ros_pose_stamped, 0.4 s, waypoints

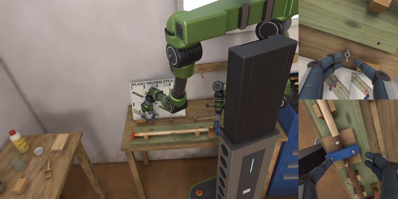R 237 -61 115, 1 -1 -100, 83 -56 1, 78, tips 0 -47 145, 12 49 147, -12 48 147. L 528 351 56, 0 0 -100, 13 99 0, 26, tips 0 22 146, 12 -21 146, -12 -21 146. Base. Camera -717 556 1171, 79 -15 -60, -29 -95 -15
right_pose: {position: {x: 0.2372, y: -0.0606, z: 0.1149}, orientation: {x: 0.883, y: 0.469, z: 0.003, w: 0.005}}
right_gripper: {position: 0.0784}
right_thumb: {thumb_x: 0.0000, thumb_y: -0.0474, thumb_z: 0.1453}
right_index: {index_x: 0.0115, index_y: 0.0486, index_z: 0.1467}
right_middle: {middle_x: -0.0115, middle_y: 0.0476, middle_z: 0.1465}
left_pose: {position: {x: 0.5280, y: 0.3506, z: 0.0559}, orientation: {x: -0.065, y: -0.998, z: 0.000, w: 0.001}}
left_gripper: {position: 0.0262}
left_thumb: {thumb_x: 0.0000, thumb_y: 0.0221, thumb_z: 0.1457}
left_index: {index_x: 0.0115, index_y: -0.0213, index_z: 0.1464}
left_middle: {middle_x: -0.0115, middle_y: -0.0210, middle_z: 0.1464}
base: {forward: 0.0000, left: 0.0000, turn_left: 0.000}

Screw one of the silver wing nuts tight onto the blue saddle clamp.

right_pose: {position: {x: 0.2629, y: -0.0790, z: 0.1449}, orientation: {x: 0.953, y: 0.303, z: 0.003, w: 0.008}}
right_gripper: {position: 0.0631}
right_thumb: {thumb_x: 0.0000, thumb_y: -0.0396, thumb_z: 0.1453}
right_index: {index_x: 0.0115, index_y: 0.0402, index_z: 0.1466}
right_middle: {middle_x: -0.0115, middle_y: 0.0412, middle_z: 0.1466}
left_pose: {position: {x: 0.5288, y: 0.3499, z: 0.0559}, orientation: {x: -0.065, y: -0.998, z: -0.001, w: 0.001}}
left_gripper: {position: 0.0255}
left_thumb: {thumb_x: 0.0000, thumb_y: 0.0222, thumb_z: 0.1457}
left_index: {index_x: 0.0115, index_y: -0.0214, index_z: 0.1463}
left_middle: {middle_x: -0.0115, middle_y: -0.0205, middle_z: 0.1464}
